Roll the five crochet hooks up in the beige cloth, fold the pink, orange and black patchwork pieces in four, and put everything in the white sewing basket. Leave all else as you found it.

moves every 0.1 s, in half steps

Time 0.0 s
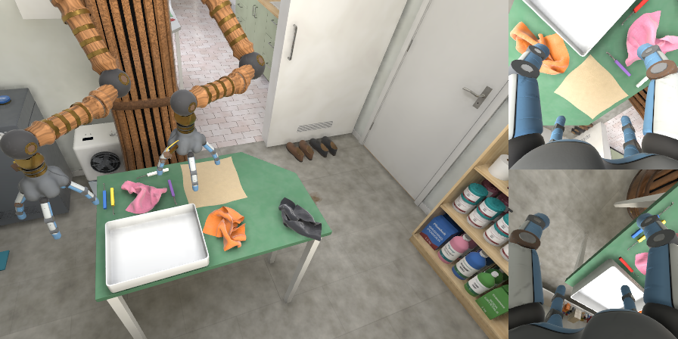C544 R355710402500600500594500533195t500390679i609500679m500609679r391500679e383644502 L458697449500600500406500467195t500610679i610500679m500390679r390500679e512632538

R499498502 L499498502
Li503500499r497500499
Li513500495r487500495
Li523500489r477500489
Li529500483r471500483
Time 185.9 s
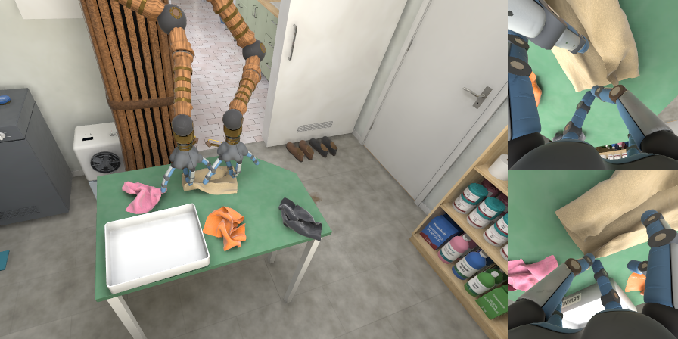C544 R452737467503600491553491416000t500490683i616500677m500508683r384500677e431600551 L499736481504599490446510584000t500508678i637500665m500492679r364500665e515638586

R495494505498500499500 Li498500501r501500501
L497498503i496500503r503500503
Lr504500503
Li498500502
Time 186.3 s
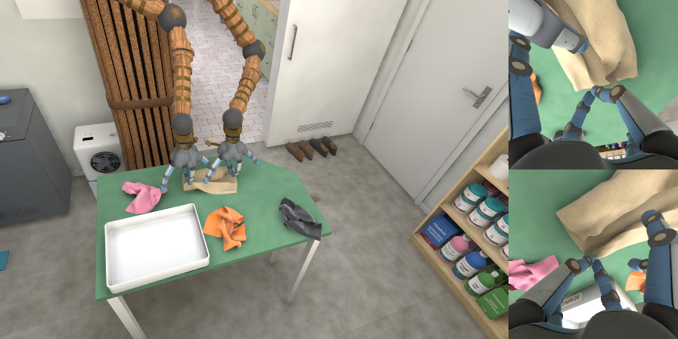C544 R452736467504599490553490416000t500490683i616500677m500508683r384500677e431600552 L499736482504599490446510584000t500507678i633500667m500492679r367500668e515638587

Li498500501m500505497r501500500
Lr501500500
L500496500t500499499i500500499m500504498r499500500
L508494500500504500500t500508501i505500496m500494500r496500497
L522492496502508501500t500522502i511500492m500480501r490500492
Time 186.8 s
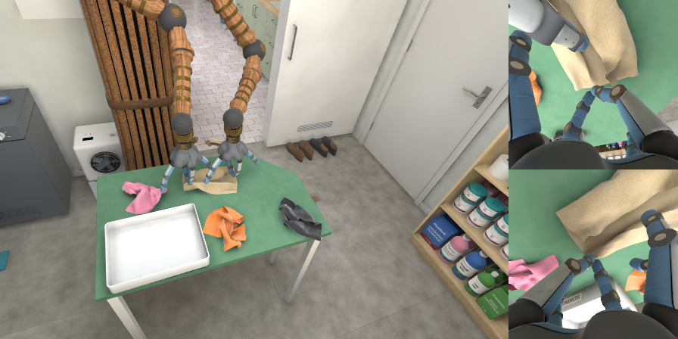C544 R452736467504599490553490416000t500490683i616500677m500508683r384500677e431600552 L500736482504599490447510584000t500509678i633500667m500491679r366500667e515637587

L540488493506512500500t500523501i511500492m500473500r488500490
L554482492509516502500t500520499i509500493m500478500
L559480490509518502500t500510499i506500495e544462470
L562480492507518502500
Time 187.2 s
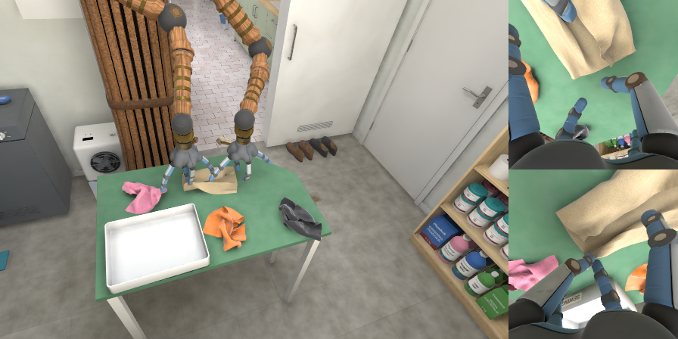C544 R452736467503599490553490416000t500490683i616500677m500508683r384500677e431600552 L511733480502600496457505590048t500534679i644500659m500467679r355500658e523631582

L556482491507522502500t500501500m500499500
L544484492506524500500t500499500
L527488493504526499500
L514494492502530499500m500501500
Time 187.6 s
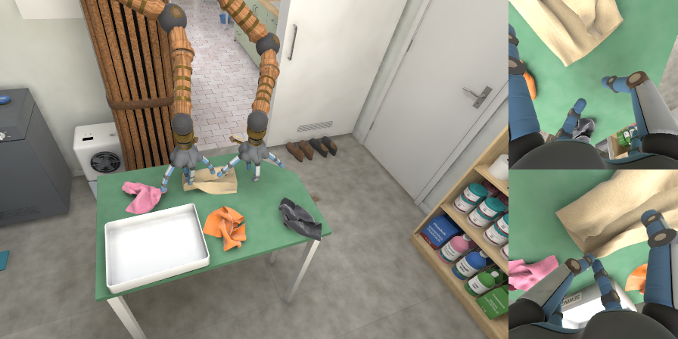C544 R452736467504599490553490416000t500490683i616500677m500508683r384500677e431599552 L521730478500600500474500597049t500534679i646500657m500465679r355500658e529625576

L505496495500532500500t500499500
L501498496500532500500
L501498496500532500500
L501498496500532500500e516478481
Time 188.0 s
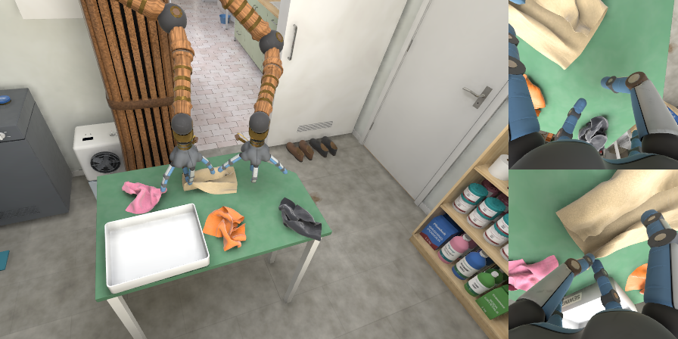C544 R452736467504599490553490416000t500490683i616500677m500508683r384500677e431599552 L522730477500600501499499600047t500533679i646500657m500466679r355500658e532621573

L501498496500534500500
L498498494500534500500
L495498495498532501500
L490498494498532501500
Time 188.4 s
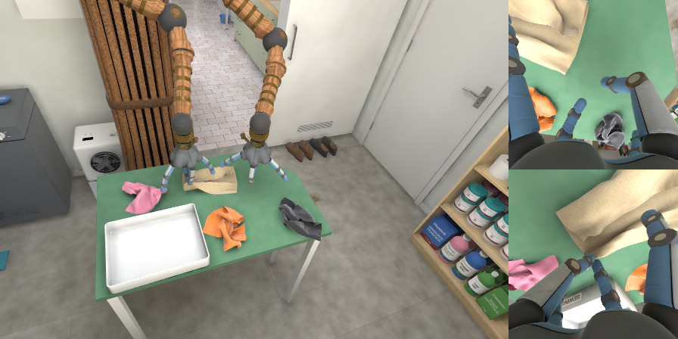C544 R452736467503599490553490416000t500490683i616500677m500508683r384500677e431599552 L523730475500600500524500597047t500533679i646500657m500466679r355500658e535616569

L482500496499532498500
L478500496499532498500
L478502496500532500500
L476502496500532500500e508486475
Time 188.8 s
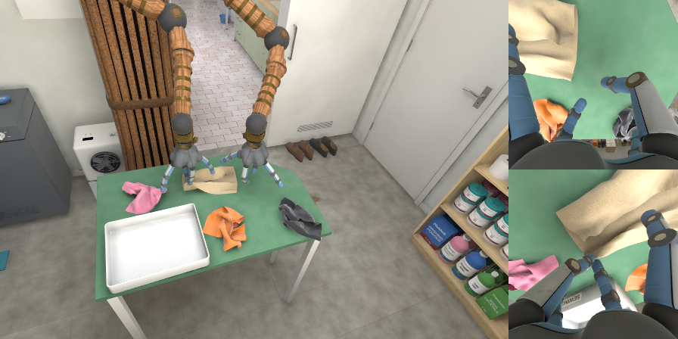C544 R452736467504599490553490416000t500490683i616500677m500508683r384500677e431599552 L519731474500600500548500588047t500533679i646500657m500466679r355500658e537614566

L476502494500532500500
L476502494500534500500
L476502496500534500500
L476500496500532500500
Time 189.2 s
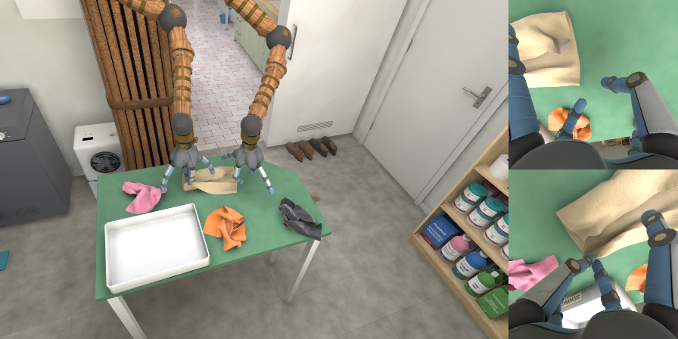C544 R452736467504599490553490416000t500490683i616500677m500508683r384500677e431599552 L515732473500600500566500575047t500533679i646500657m500466679r355500658e538611561

L474502497500532500500
L474502497500532500500
L476502496500532500500
L476502494500532500500
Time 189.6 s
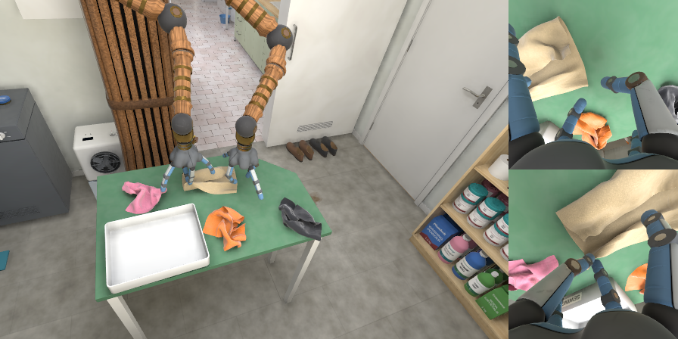C544 R452736467504599490553490416000t500490683i616500677m500508683r384500677e431599553 L510732471500600500583500556047t500533679i646500657m500466679r355500658e538610556

L476502496500532500500
L476502496500532500500
L476504496500530500500
L478510496500526500500
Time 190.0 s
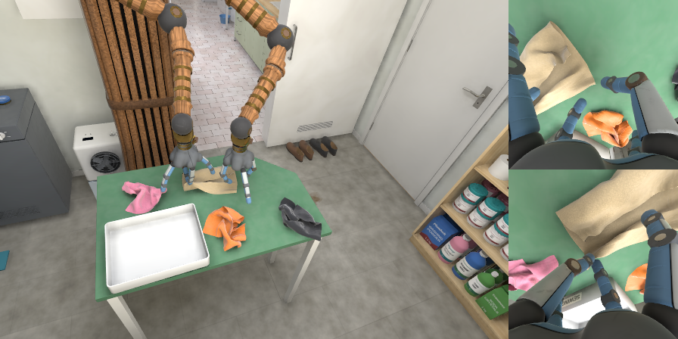C544 R452736467504599490553490416000t500490683i616500677m500508683r384500677e431599553 L505734470500600500595500532047t500533679i646500657m500466679r355500658e538608552

L482518496500518500500
L485526500500512500500e490508480
L487530499500508500500
L489528499500506500500
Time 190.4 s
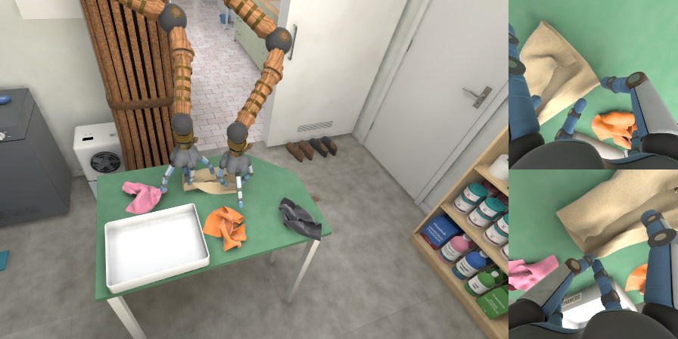C544 R452736467504599490553490416000t500490683i616500677m500508683r384500677e431600553 L502739469500600500598500521047t500533679i646500657m500466679r355500658e536610547

L490526501500504500500
L490526501500504500500
L494522502
L496518501
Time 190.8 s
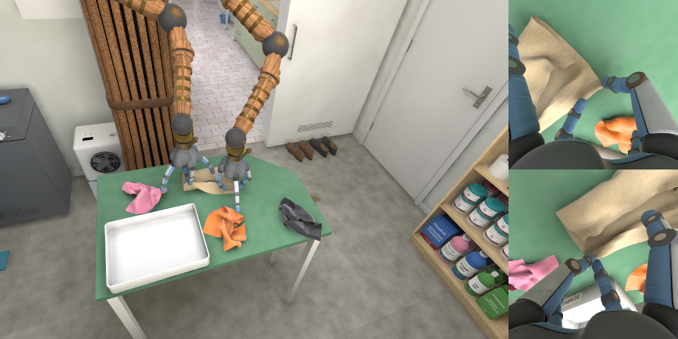C544 R452736467504599490553490416000t500490683i616500677m500508683r384500677e431600553 L500745469500600501598500518047t500533679i646500657m500466679r355500658e533613545

L498514501
L498510501
L499508502
L499506502
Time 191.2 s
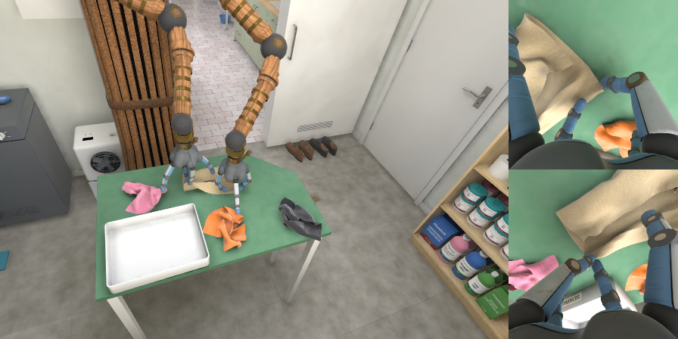C544 R452736467504599490553490416000t500490683i616500677m500508683r384500677e431600553 L501749469500600501598500518047t500533679i646500657m500466679r355500658e532615545

L496502501
L496502501
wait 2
Lt500497500m500503501
Lt500496500
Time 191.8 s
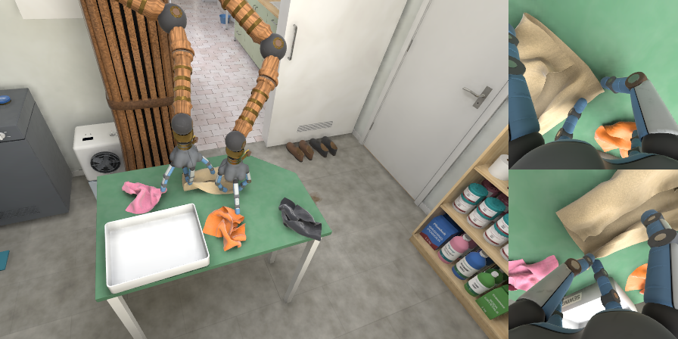C544 R452736467504599490553490416000t500490683i616500677m500508683r384500677e431600553 L500749469500600500598500518046t500533679i646500657m500468678r355500658e532615545

Lt500496500m500504500
Lt500496500m500504500
Lt500496500m500504500
Lt500496501
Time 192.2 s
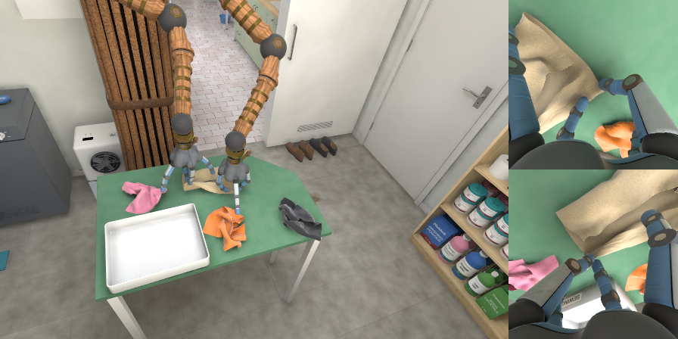C544 R452736467504599490553490416000t500491683i616500677m500508683r384500677e431600553 L500749469500600500598500518034t500527679i646500657m500473678r355500658e532615545

Lt500496501m500503501
Lt500495500m500504501
Lt500494499
Lt500494500m500505500
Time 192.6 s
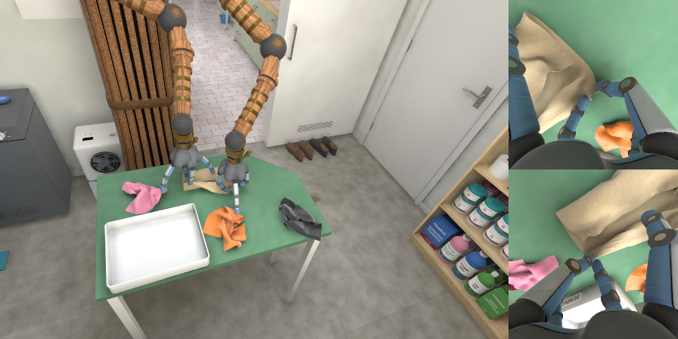C544 R452736467504599490553490416000t500491682i616500677m500508683r384500677e431600553 L500749469500600500598500518024t500521679i646500657m500477679r355500658e532615545

Lt500495500m501500500
L499502502499500498500t500496500m500499500
Lt500495500
Lt500495500
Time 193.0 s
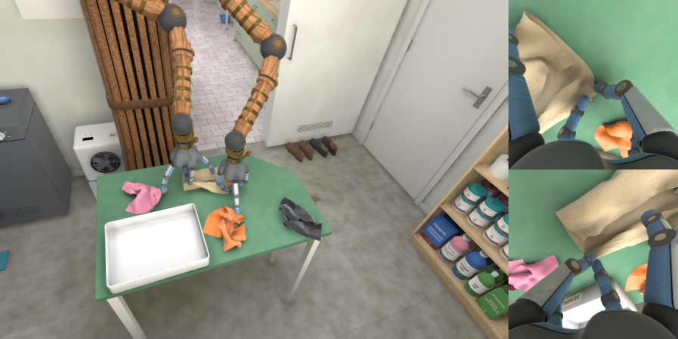C544 R452736467504599490553490416000t500491682i616500677m500508683r384500677e431600553 L500749469500600500598500518019t500516679i646500657m500477678r355500658e532615545

Lt500495500
Lt500495500
Lt500495500
Lt500495500
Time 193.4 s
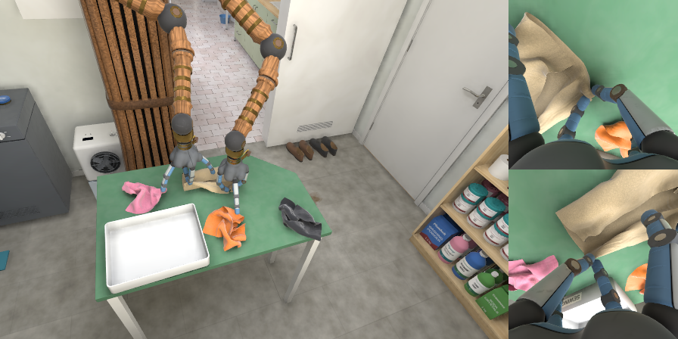C544 R452736467504599490553490416000t500491682i616500677m500508683r384500677e431600553 L500749469500600500598500518013t500509679i646500657m500476678r355500658e532615545

Lt500495500
Lt500494501
Lm500502499
Lt500493495i496500504m500512495r503500503
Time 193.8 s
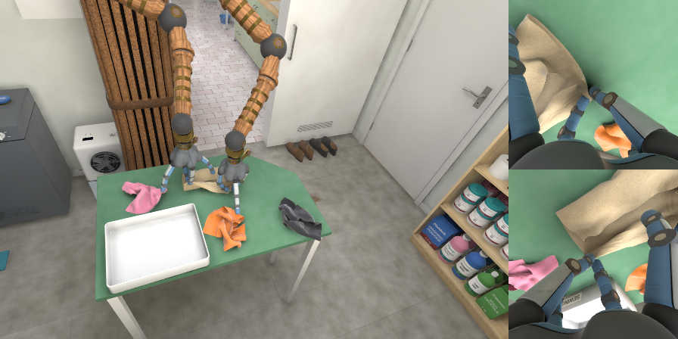C544 R452736467504599490553490416000t500491682i616500677m500508683r384500677e431600553 L501749469500600500598500518007t500502680i646500657m500476679r355500658e532615545

Lt500489490i493500506m500520490r506500505
Lt500488489m500522488r508500506
Lt500488491i492500506r508500506
L498498501t500488492i492500506m500518490r508500506
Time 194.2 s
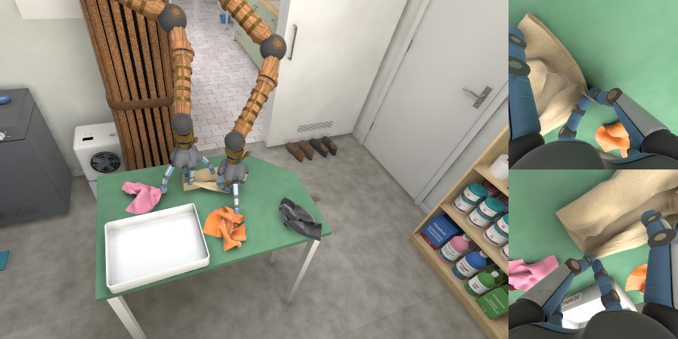C544 R452736467504599490553490416000t500491682i616500677m500508683r384500677e431600553 L500749469500600500598500518000t500501677i638500664m500481676r363500664e532615545

L496498501i492500506r508500505
L494498500i492500505r508500505
L492500500i492500505r508500505
L492498500i492500505r508500505
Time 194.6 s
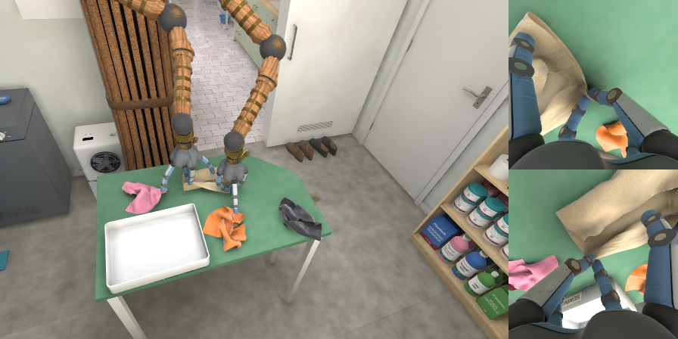C544 R452736467504599490553490416000t500491682i616500677m500508683r384500677e431600553 L499749469500600500598500518000t500501677i629500670m500482676r371500670e531615545

L492498500i492500505r508500504
Li492500504r508500504
L494500500i495500503r507500504
L492498500i496500502
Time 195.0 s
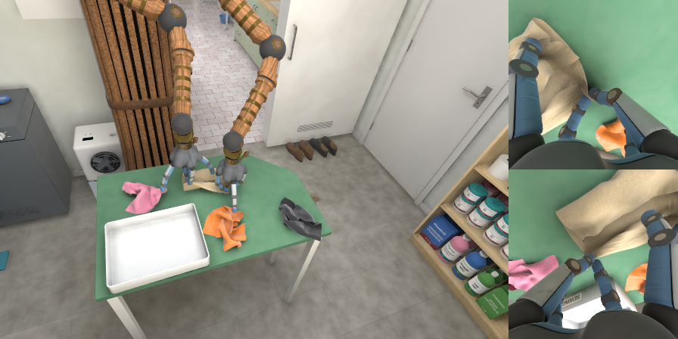C544 R452736467504599490553490416000t500491682i616500677m500508683r384500677e431600553 L498749468500600500598500518000t500501677i621500675m500482676r381500675e531616544

Li496500501r504500502
L492500502i498500501
L492500502i498500501
L492498500i498500501
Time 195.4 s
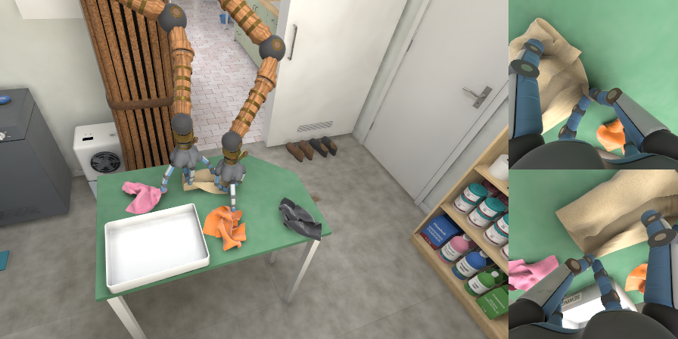C544 R452736467504599490553490416000t500491682i616500677m500508683r384500677e431600553 L497749468500600500598500518000t500501677i618500676m500482676r384500677e531616544

L494498500
hold
L496498501
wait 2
L499496502
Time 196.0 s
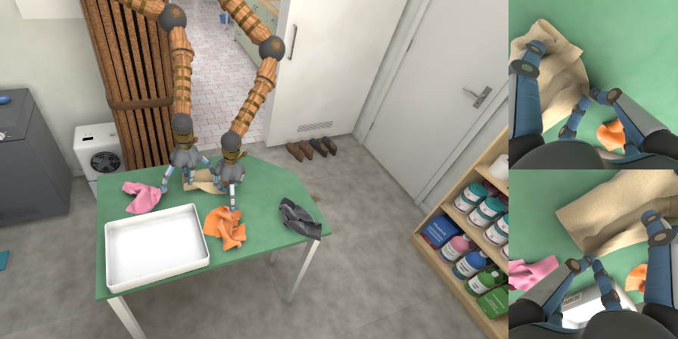C544 R452736467504599490553490416000t500491682i616500677m500508683r384500677e431600553 L496749468500600500598500518000t500501677i616500677m500482676r385500677e531616544

L499492504
L502484506
L502480506
L500478506
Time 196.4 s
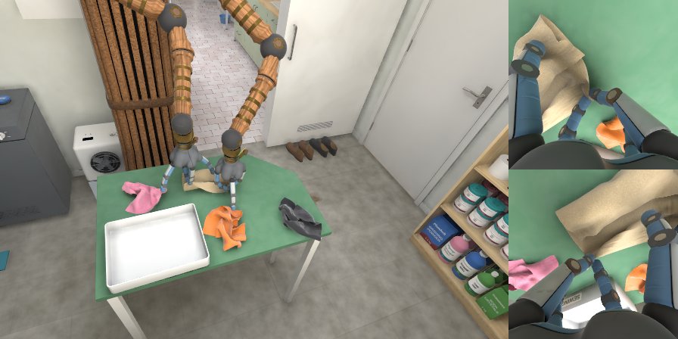C544 R452736467504599490553490416000t500491682i616500677m500508683r384500677e431600553 L497747469500600500598500518000t500501677i616500677m500482676r385500677e532615545

R496496501 L500476508
R496496501500498500500 L503476510
R497498503500496500500 L502478514500498500500
R497498503500494500500 L496482518e511486510
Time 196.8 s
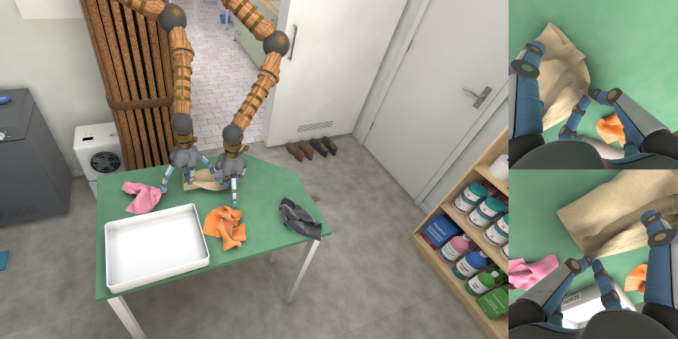C544 R452736467504599490555490417000t500491682i616500677m500508683r384500677e431600553 L498742471500600500598500519000t500501677i616500677m500482676r385500677e535612548

R497496503500494500500 L497484519500498500500
R497496503501492502500 L497482519500498500500
R495498503501492502500 L497484519500496500500
R495496503500492500500 L495484520
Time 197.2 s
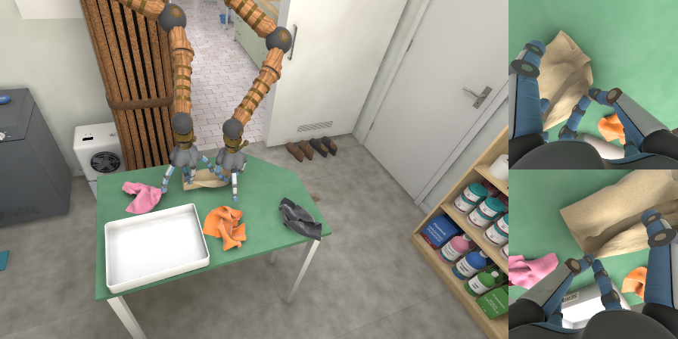C544 R452736468503600491559491420000t500491682i616500677m500508683r384500677e431600553 L497739475500600500598500521000t500501677i616500677m500482676r385500677e537610552

R495496503502492499500 L496484522
R497496505502492501500 L495484520502498499500
R497498505501492502500 L495484520502496499500
R495496505500492500500 L496486522
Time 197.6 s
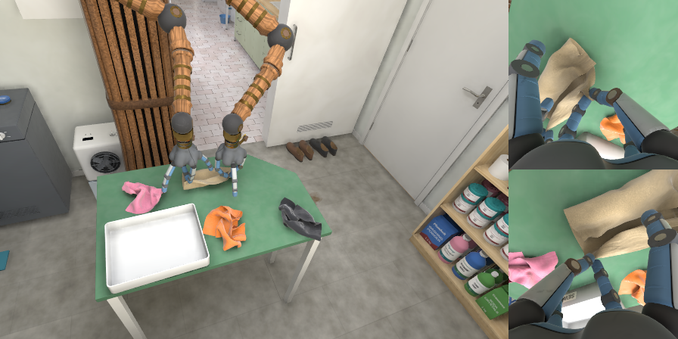C544 R452735468503600492564492424000t500491682i616500677m500508683r384500677e430600554 L497735479500600500597500523000t500501677i616500677m500482676r385500677e539608555

R492494510500494500500 L496486522
R493492514500494500500 L493488521
R492492517500494500500 L492490523
R490492517500494500500e501492512 L490492523
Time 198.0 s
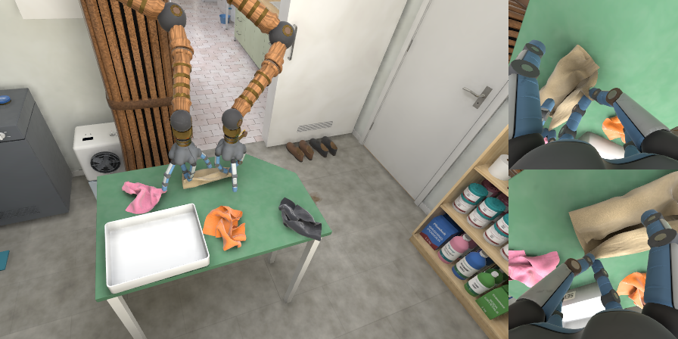C544 R450734471503600492568492427000t500491682i616500677m500508683r384500677e430600557 L496733484500600500597500523000t500501677i616500677m500482676r385500677e541607559

R493492519500494500500 L490492523
R493490519500494500500 L490492523
R493490519501494502500 L492490523
R493492519501494502500 L492490523
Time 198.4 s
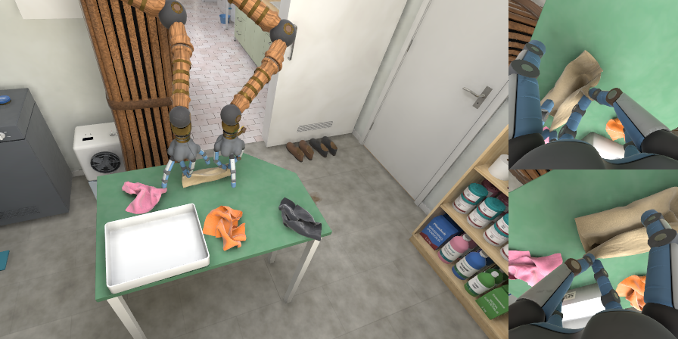C544 R449732474503600492571493430000t500491682i616500677m500508683r384500677e430598561 L494732489500600500597500523000t500501677i616500677m500482676r385500677e542606563

R493492519498496501500 L492492523
R490494517498496501500 L490496523
R491498519 L492498523
R491504519 L490502523
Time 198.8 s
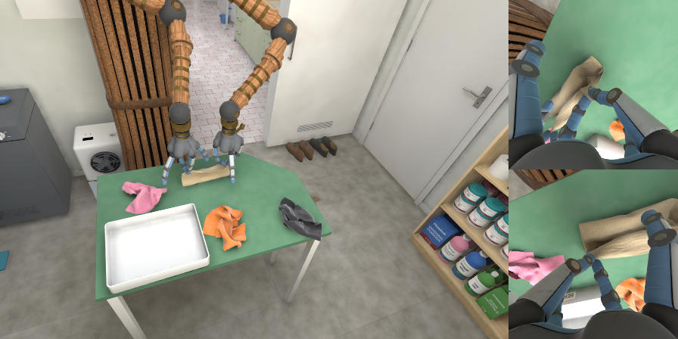C544 R448731478503600492573492432000t500491682i616500677m500508683r384500677e429598566 L493731493500600500597500523000t500501677i616500677m500482676r385500677e542606566

R491506519 L489506522
R491508519 L491508521
R491508519 L492508523
R491506521e500498506 L490508523
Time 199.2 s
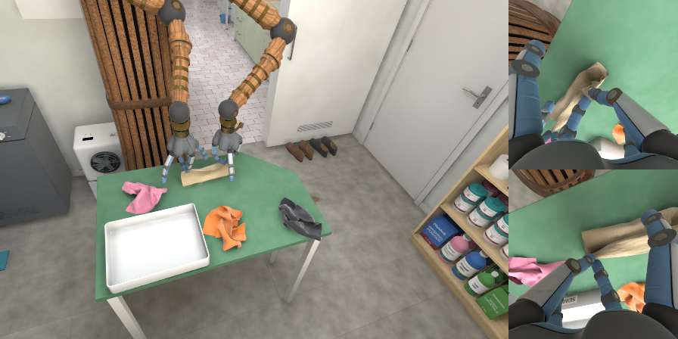C544 R446733482502600492573492432000t500491682i616500677m500508683r384500677e427599569 L492733498500600500597500523000t500501677i616500677m500482676r385500677e542607569

R491506521 L489506522
R493506519 L489506522
R492506515 L491506521
R493504512 L493504514
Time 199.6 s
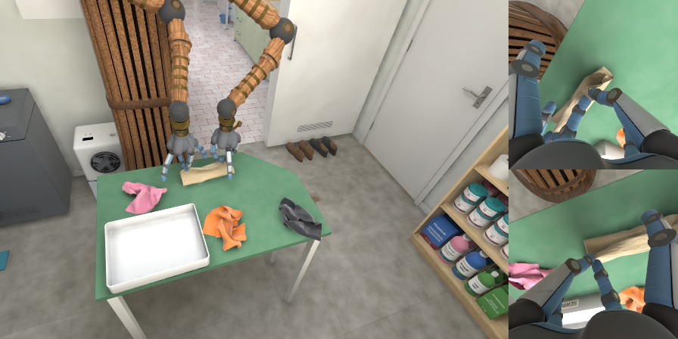C544 R445735486503600492573492432000t500491682i616500677m500508683r384500677e427599571 L490735503500600500597500523000t500501677i616500677m500482676r385500677e542608572

R494502508 L494502508
L495500505
R497500503
hold
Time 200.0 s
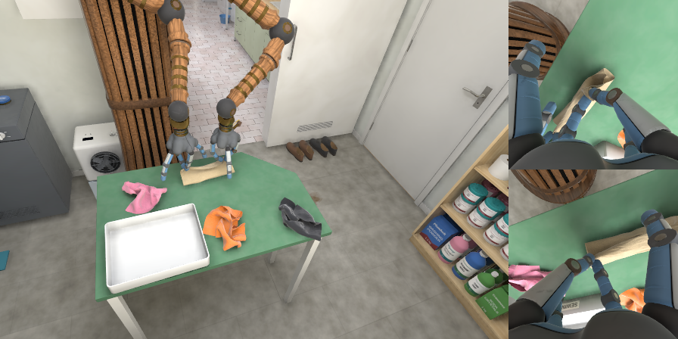C544 R445735487503600492573492432000t500491682i616500677m500508683r384500677e426599572 L489735504500600500597500523000t500501677i616500677m500482676r385500677e542608573

hold
L497500503
R497500505 L495502505
R494504510 L494504510
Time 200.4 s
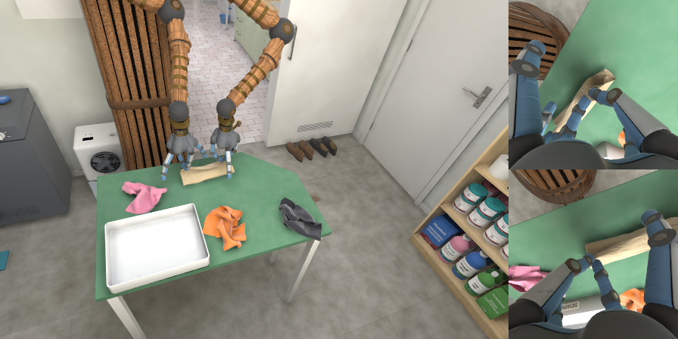C544 R445736488503600492573493432000t500491682i616500677m500508683r384500677e426599572 L489736504500600500597500523000t500501677i616500677m500482676r385500677e541608573

R492506515 L495506514
R492506517 L494506516
R492506517 L494506516
R492506517 L493506514
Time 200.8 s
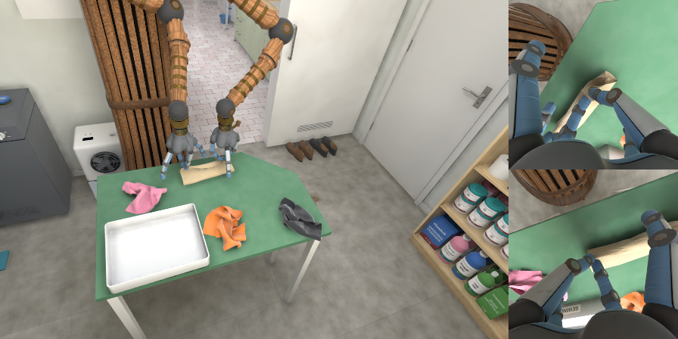C544 R444737490502600492573493432000t500491682i616500677m500508683r384500677e425600574 L489737507500600500597500523000t500501677i616500677m500482676r385500677e541609575

R492506517 L493508514
R494508516 L494508516
R493508514 L494508516
R492508515 L494508516
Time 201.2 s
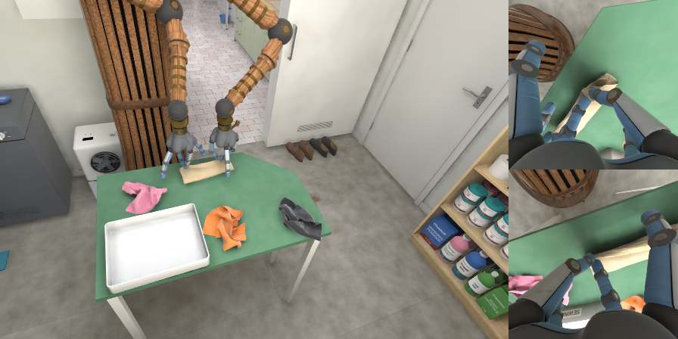C544 R442739494503600492573492432000t500491682i616500677m500508683r384500677e424600576 L487740510500600500597500523000t500501677i616500677m500482676r385500677e540610577

R492508515 L493508514
R493510514 L493510514
R495510512 L495512514
R494510510e499504496 L495514512
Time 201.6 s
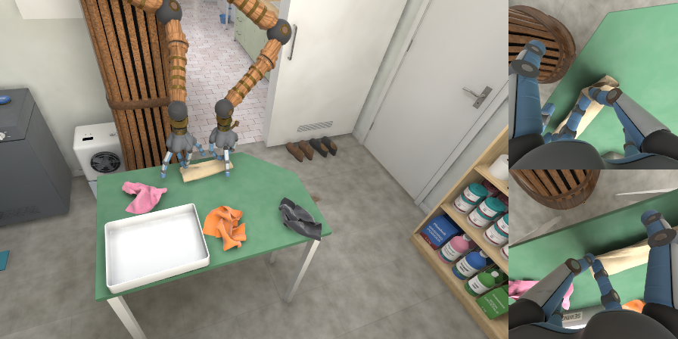C544 R442741496502600492573492432000t500491682i616500677m500508683r384500677e422601578 L487742513500600500597500523000t500501677i616500677m500482676r385500677e540611578

R494512510e501502496 L494514510
R494512510 L494514508
R496512507 L494514508
R495512505 L495512505
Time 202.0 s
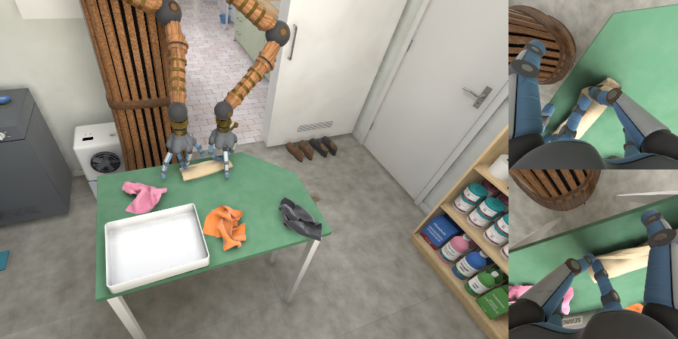C544 R441744498502600492573492432000t500491682i616500677m500508683r384500677e422602578 L486746515500600500597500523000t500501677i616500677m500482676r385500677e538613579

R497512503 L497512503
R497508503 L499510502
L499506502
R498500501
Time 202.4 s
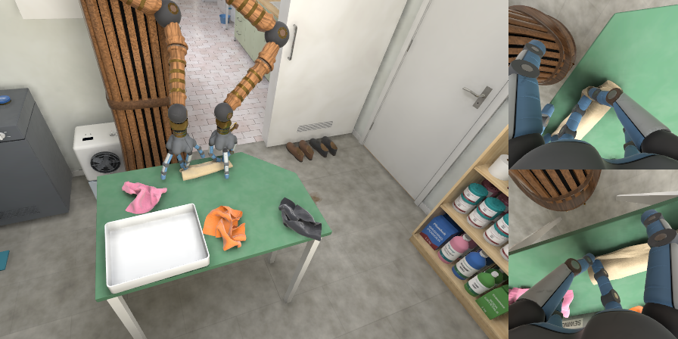C544 R441746498503600492573492432000t500491682i616500677m500508683r384500677e421604577 L486748515500600500597500523000t500501677i616500677m500482676r385500677e538614579

R498500501
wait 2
Rm500471482
Rt500515490i508500496m500480487r492500496 Lt500496496i508500496m500513494r492500496
Rt500497497i517500491m500499494r483500491 Lt500510500i517500491m500503499r479500489
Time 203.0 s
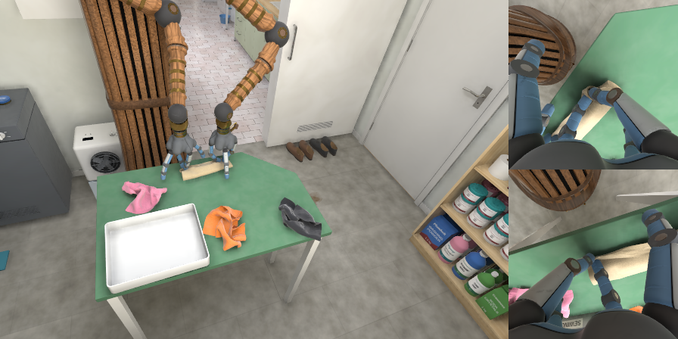C544 R441746498503600492573492432000t500490682i619500675m500508682r381500675e421604577 L486748515500600500597500523000t500503677i619500676m500483676r381500675e538614579

Rt500490496i523500487m500515499r477500487 Lt500521502i523500486m500496502r476500486
Rt500487498i522500485m499514497r478500485 Lt500520502i521500486m500493503r479500485
Rt500489499i515500489m499514499 L496500501i514500489m500491504r488500490
Rt500496500i508500493m500506499r491500493 Lt500505501i509500493m500493503r491500492
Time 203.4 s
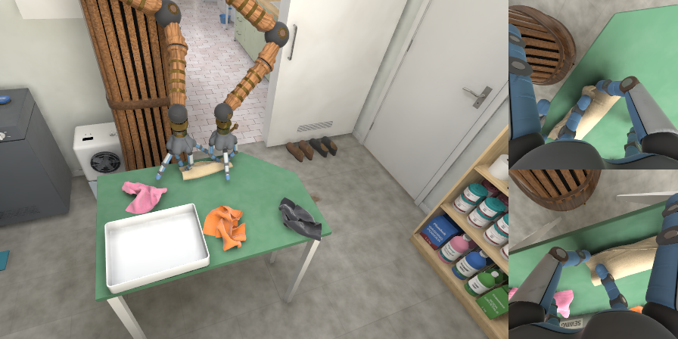C544 R441746498502600492573493432023t500478679i644500659m500521678r357500660e421604577 L486748515500600500597500523025t500523679i643500661m500478678r359500662e538614579

Rm500501500 Lt500500501r494500494
R497500503i502500498 Lt500499500i505500496m499496502r495500496
Rt500502500i503500497m500499500 L499498502
R495500503t500501500i505500496 L497498505i502500498r497500497
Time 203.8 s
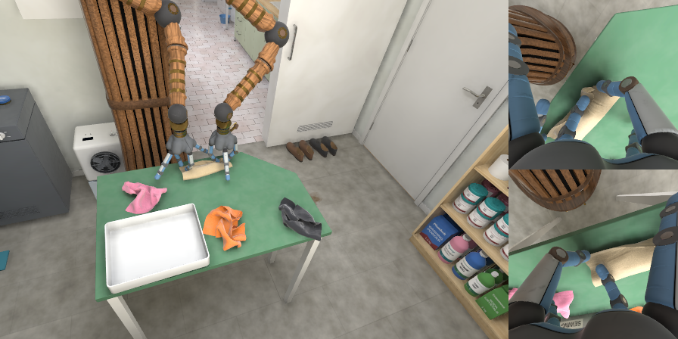C544 R441746499503600492573493432022t500479679i643500660m500521679r355500658e421604577 L486748515500600500597500523027t500523679i646500658m500476679r357500660e538614579

R493500504 L498500507r497500497
R493500506i503500497 Lm500499501r497500497
L497498505
Lm501500500
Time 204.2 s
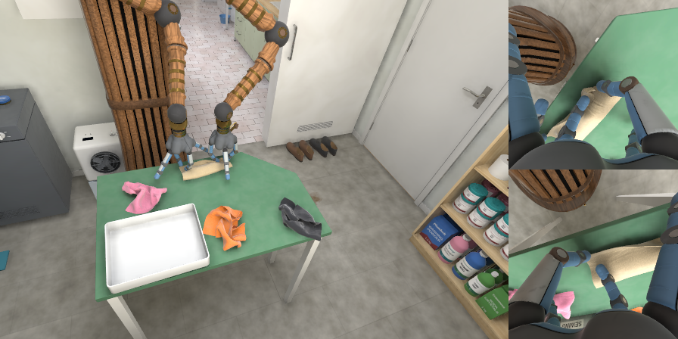C544 R440747499503600492573492432021t500480679i646500657m500521678r355500659e421604578 L486748516500600500597500523028t500522679i646500658m499475680r357500660e538614579

Lr496500496
Lm501501499
Lr496500496
Lm500501499r497500497
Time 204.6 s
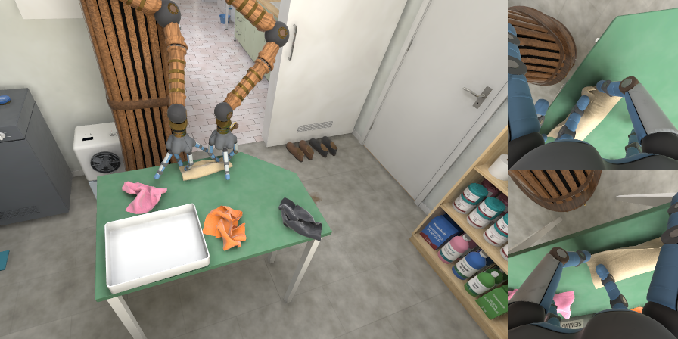C544 R440747499503600492573493432021t500480679i646500657m500521678r355500659e421604578 L486748516500600500597500523027t500522679i646500658m500476679r357500660e538614579

hold
Lm500501500
Lr497500497
hold
R496496501 L499496502
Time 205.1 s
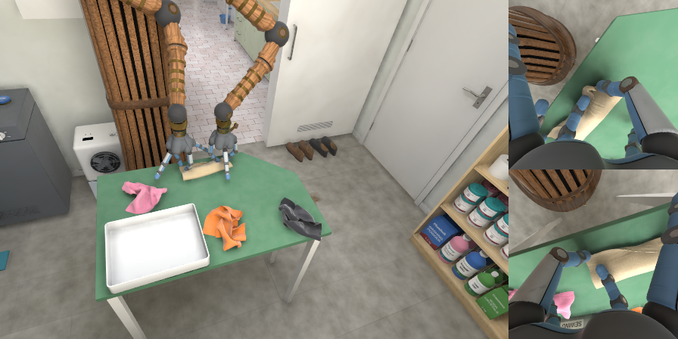C544 R440747499502600492573493432021t500480679i646500657m500521678r355500659e421604578 L486748516500600500597500523026t500522679i646500658m500477679r358500662e538614579

R497492503 L499492502r497500497
R495486503 L497486505
R495482503 L498482507
R495478505 L498480507r497500497
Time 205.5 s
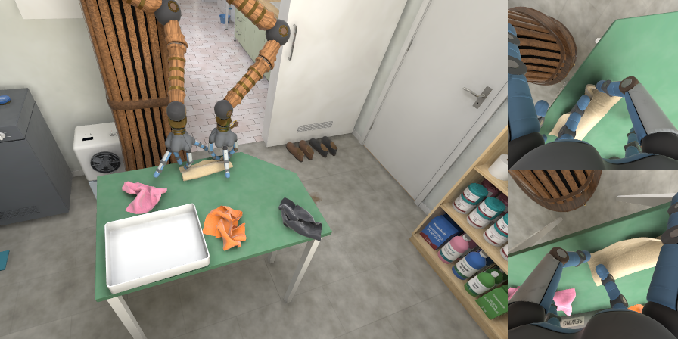C544 R440744500503600492573492432021t500480679i646500657m500521678r355500659e421602580 L486745517500600500597500523026t500522679i646500658m500477679r360500663e539612580

R493478506 L498478507r497500497
R492478502500498500500 L497476505500498500500r497500497
R492476500 L501476504r493500494
R486474493502496499500 L504472499500498500500
